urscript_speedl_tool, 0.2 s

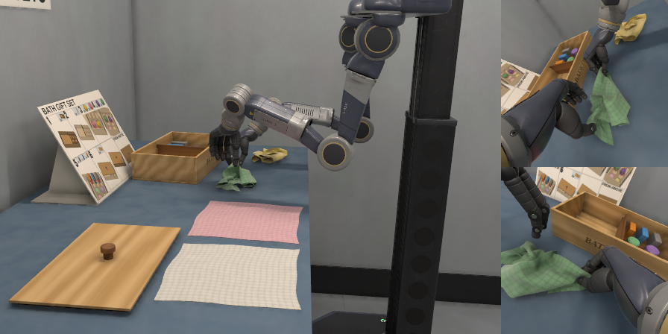R -39 449 1695, -3 93 -37, -100 0 9, 0, tips 15 40 125, 22 51 126, 4 49 125, -13 47 122, -28 49 109. L -54 386 1551, 5 100 8, 43 5 -90, 56, tips 15 -12 124, 21 -82 125, 4 -82 125, -13 -83 121, -28 -85 109. Base. Camera 475, 0 26 97, 100 -2 0

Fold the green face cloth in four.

speedl(in_tool([0.000, 0.000, 0.000, 0.00, 0.00, 0.00]), a=5) # right
rq_move(255) # right
set_thumb([0.000, 0.000, 0.000]) # right
set_index([0.000, 0.000, 0.000]) # right
set_middle([0.000, 0.000, 0.000]) # right
set_ring([0.000, 0.000, 0.000]) # right
set_little([0.000, 0.000, 0.000]) # right
speedl(in_tool([-0.020, 0.039, -0.016, 0.06, 0.01, -0.67]), a=5) # left
rq_move(107) # left
set_thumb([0.000, 0.000, 0.000]) # left
set_index([0.000, 0.000, 0.000]) # left
set_middle([0.000, 0.000, 0.000]) # left
set_ring([0.000, 0.000, 0.000]) # left
set_little([0.000, 0.000, 0.000]) # left
set_base([0.000, 0.000, 0.00])
